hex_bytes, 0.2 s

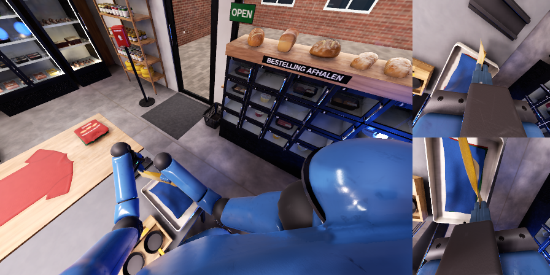R -183 727 317, 0 99 11, 27 -11 96, 2. L -374 727 367, 2 100 8, 27 -8 96, 2. Base. Camera 903, 0 77 64, 100 0 0

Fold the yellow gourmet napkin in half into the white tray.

77C6B57FF7F58068D6FFF77475A8127F57E88D9FFF800800800
